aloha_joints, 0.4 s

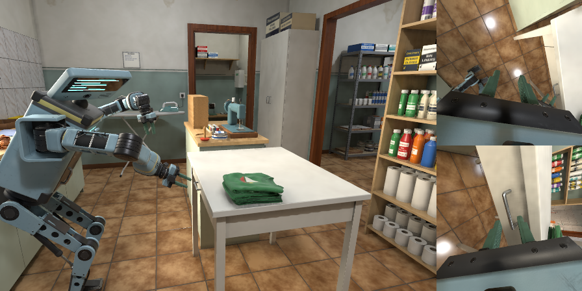R joints 120 25 -124 102 10 -68 27, 642 -127 770, 88 -1 -47, 47 0 88, 34. L joints 141 56 -91 122 -82 93 -61, 459 243 981, 18 0 -98, 79 -60 15, 40. Torso joints 338. Base. Camera 501 -1366 1291, 24 94 -25, 97 -24 1
[2.461, 0.977, -1.585, 2.124, -1.436, 1.619, -1.059, 0.36, 2.092, 0.436, -2.163, 1.775, 0.176, -1.181, 0.474, 0.31, 0.338, 0.000, 0.000, 0.000]

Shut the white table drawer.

[2.461, 0.976, -1.585, 2.124, -1.436, 1.618, -1.059, 0.36, 2.140, 0.518, -2.126, 1.922, 0.261, -1.221, 0.468, 0.63, 0.338, 0.000, 0.000, 0.000]
